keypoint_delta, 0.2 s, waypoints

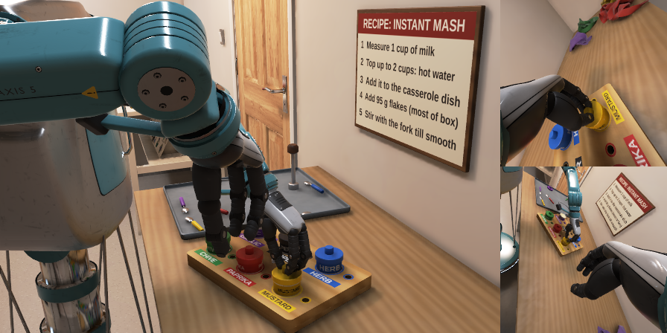R -29 228 472, 0 100 0, 48 0 88, 28, tips 15 26 125, 24 68 125, 6 69 125. L 47 448 791, 3 100 -4, -73 5 68, 9, tips 15 -34 123, 24 -58 125, 7 -58 125. Base. Camera 530, -1 31 95, 100 5 0

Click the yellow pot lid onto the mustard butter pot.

R500500500498500496503500504t500500500 L501508499505499496492501508t503478491i498512496m499511495 B500500500
